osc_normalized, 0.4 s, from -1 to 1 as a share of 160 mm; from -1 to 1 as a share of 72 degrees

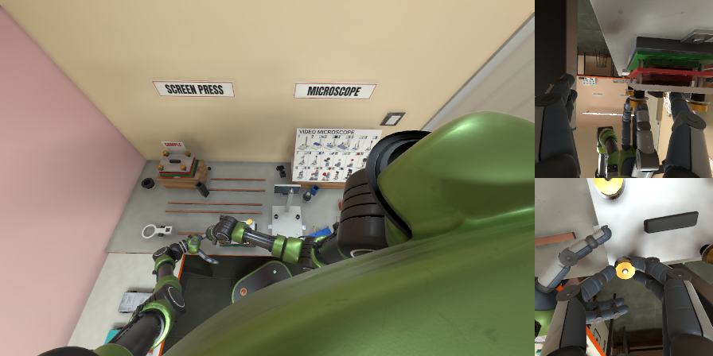R 378 65 99, 0 0 -100, -56 -83 0, 20, tips 0 -19 145, 12 17 146, -12 19 146. L 368 99 72, -46 -79 -40, 86 -51 2, 126, tips 0 75 146, 12 -74 147, -12 -74 147. Base. Camera 92 -33 1021, 46 -26 -85, -49 -87 0

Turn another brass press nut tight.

[-0.009, 0.002, 0.046, -0.001, 0.000, 0.241, 0.47, 0.000, -0.043, 0.004, 0.000, 0.040, 0.004, 0.000, 0.037, 0.002, 0.000, 0.000, 0.000, 0.000, 0.000, 0.000, -0.99, 0.000, 0.000, 0.000, 0.000, 0.000, 0.000, 0.000, 0.000, 0.000, 0.000, 0.000, 0.000]
